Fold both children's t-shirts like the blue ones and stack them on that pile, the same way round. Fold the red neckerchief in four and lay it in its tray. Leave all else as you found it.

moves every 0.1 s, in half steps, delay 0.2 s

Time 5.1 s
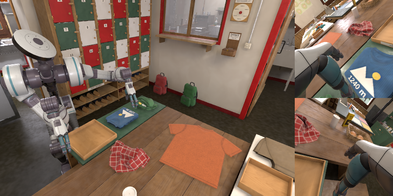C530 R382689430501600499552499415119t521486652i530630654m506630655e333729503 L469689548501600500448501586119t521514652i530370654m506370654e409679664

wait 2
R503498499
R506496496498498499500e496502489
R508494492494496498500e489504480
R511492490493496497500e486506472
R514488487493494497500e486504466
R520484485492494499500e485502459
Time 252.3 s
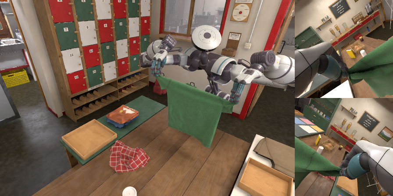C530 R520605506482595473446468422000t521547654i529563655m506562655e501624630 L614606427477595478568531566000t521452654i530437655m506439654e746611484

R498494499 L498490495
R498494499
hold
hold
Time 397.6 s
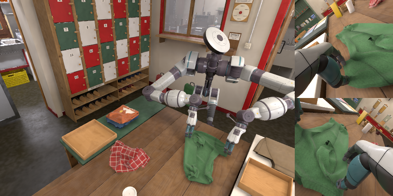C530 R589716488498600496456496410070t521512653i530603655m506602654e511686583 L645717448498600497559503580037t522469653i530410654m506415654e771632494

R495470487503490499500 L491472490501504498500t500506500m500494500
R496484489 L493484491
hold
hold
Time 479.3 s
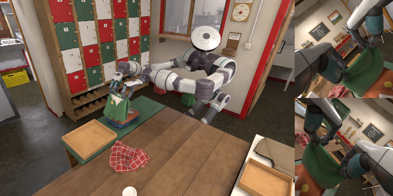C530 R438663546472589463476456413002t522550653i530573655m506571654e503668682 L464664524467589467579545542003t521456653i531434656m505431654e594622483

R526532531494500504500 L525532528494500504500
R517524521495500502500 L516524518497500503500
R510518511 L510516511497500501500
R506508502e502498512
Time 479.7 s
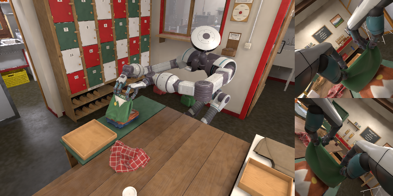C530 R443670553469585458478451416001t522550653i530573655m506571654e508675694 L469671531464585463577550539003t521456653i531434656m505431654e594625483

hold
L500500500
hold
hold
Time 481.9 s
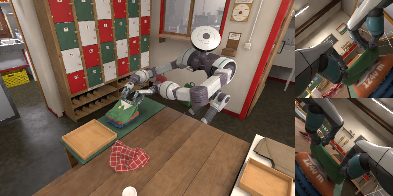C530 R454690564459574446486437424001t522550653i530573655m506571654e523688716 L480690542454574451570564531003t521455653i531434656m505430654e590637487

R505520504494500504500t501516494 L506522507
R502508501
R502504501500500500500 L500502500500500500500
hold
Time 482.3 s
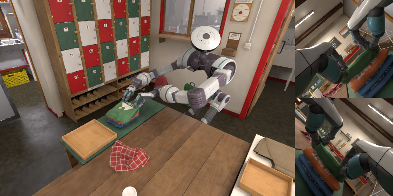C530 R456696566455568442489432428001t522550653i530573655m506571654e528693720 L482696544451569446567569528003t521455653i531434656m505430654e588642489

L501500498
hold
hold
hold
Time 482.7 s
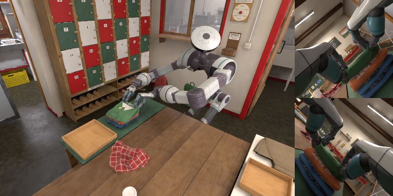C530 R456697566455568442489432428001t522550653i530573655m506571654e528694720 L482697544451569446567569528003t521455653i531434656m505430654e588643489

L501500498
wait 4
R500502500 L502502501499500502500
R501506503497500501500 L504504502497500503500
R503510503496498505500 L505510504496500505500
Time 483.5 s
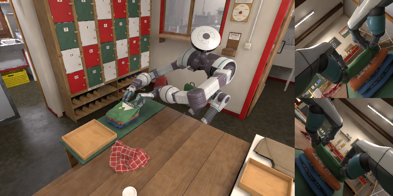C530 R456697566455568442489432428001t522550653i530573655m506571654e528693720 L483697544451569446567569528003t521455653i531434656m505430654e588643489

R504512506496498505500 L504512506494500504500
R505510504496500505500 L504512506
R503506503 L503506503497500503500
R502504501497500501500 L502504501
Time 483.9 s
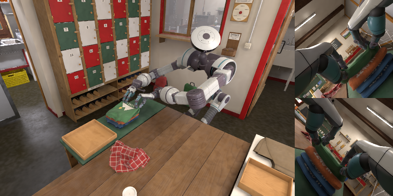C530 R457698566455566441491430429001t522550653i530573655m506571654e529694721 L483698544449566445565571526003t521455653i531434656m505430654e587644490

hold
hold
hold
Lm501504498
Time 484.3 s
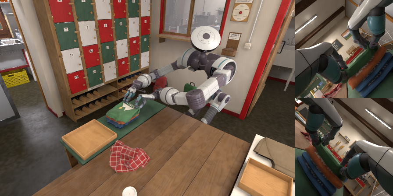C530 R457699567454564439492428431001t522550653i530573655m506571654e531695721 L484699545448564444564573525003t521455653i531434656m505430654e587645490

Rt500507497i499495498m500500499 Lt501491497i499506497m501499499
Rt500491500i499505499m500509500 L502498501t501505499i499489500m500490500
Rt499480500i500513499m500515500 Lt500515500i499482500m500484500
Rt500478500i500514500m500515500 Lt500517501i499483499m500485501
Rm500509500 Li500487499m500491501
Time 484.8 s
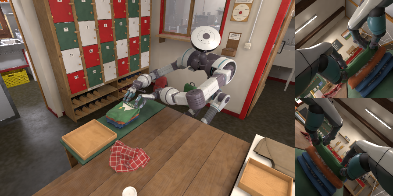C530 R457699567454564439492428431008t522547653i530575654m506576654e531695721 L484699545448564444564573525010t522456652i530428655m506424654e587645490

Rt500494500m500503500 Lt500505500i500495499m500497500
Ri500501500 Lt500501500
hold
Rt500501500i500499500
hold
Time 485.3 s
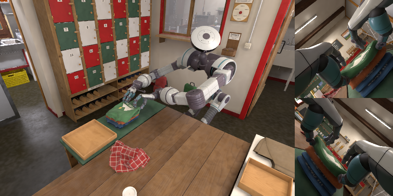C530 R457699567454564439492428431038t522529653i530587654m506587654e531695721 L484699545448564444564573524038t521471653i530413654m506413654e587645490

R501498503
L501498503e497492503
R503498503
R503498503 L503496503
R503498503
R503496503 L503498503
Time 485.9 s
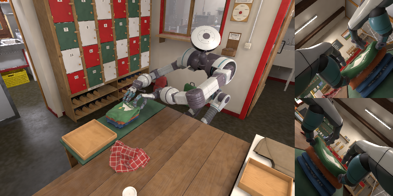C530 R458699568454564439492428431038t522529653i530586654m506587654e531695722 L484699545448564444564573524038t521471653i530413654m506413654e587644490

L503498503
R503498503 L503496503
R503498503
R501498503 L501498503
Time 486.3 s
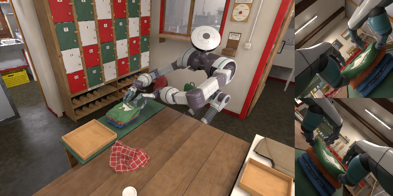C530 R458698568454564439492428431038t522529653i530586654m506587654e531695723 L485698546448564444564573524038t521471653i530413654m506413654e587644490

R501498503
L501500503
L502500501
hold
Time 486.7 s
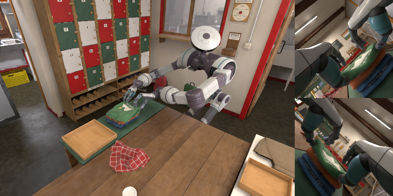C530 R459698569454564439492428431038t522529653i530586654m506587654e532695723 L485698546448564444564573524038t521471653i530413654m506413654e586644490

hold
hold
R504492506503500497500 L507492505503500497500
R512482514507502494500 L512484512507500494500
R519468526510500491500 L524468521511500490500e506482492
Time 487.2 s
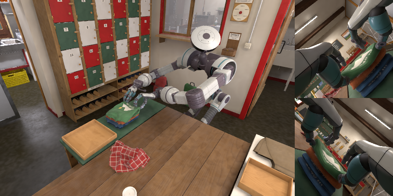C530 R459698569454565439492429430038t522529653i530586654m506587654e532695723 L485698546448565444564573525038t521471653i530413654m506413654e586644490

R523460534517500486500 L533458525515500485500e510478487
R507448535521500481500 L531450520521500483500e517474481
R493450527525500478500 L527452509524500480500e519472480
R479454524525500478500 L524454500525500478500e526472474
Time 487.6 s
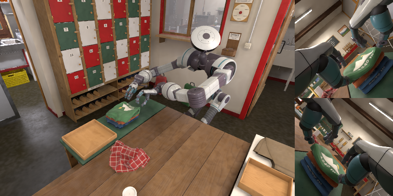C530 R463691575459574446486437424037t522529653i530586654m506587654e531689728 L491691551454574450570564531038t521471653i530413654m506413654e588641489

R477458523527500479500 L524458489526500476500e535476469
R474458524527500479500 L525458482527500477500e540476467
R475462522525500478500 L526462474527498479500
R477472518523500477500 L526472470523500482500
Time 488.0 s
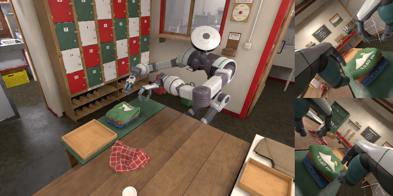C530 R459682581471587461477454414037t522529653i530586654m506587654e523676727 L496682551467588465579546541038t521471653i530413654m506413654e593636483

R478478517521500483500 L521480467521500483500
R482486512514500487500 L514488473514500487500
R488492508509500493500 L508492482508500492500
L503496493503500497500
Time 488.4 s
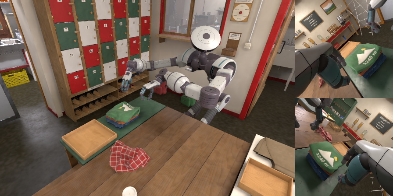C530 R455677585484596475472471408037t522529653i530586654m506587654e516668722 L502677546479596480583528548038t521471653i530413654m506413654e603633476

R497498501503500499500 L501498498
hold
hold
hold
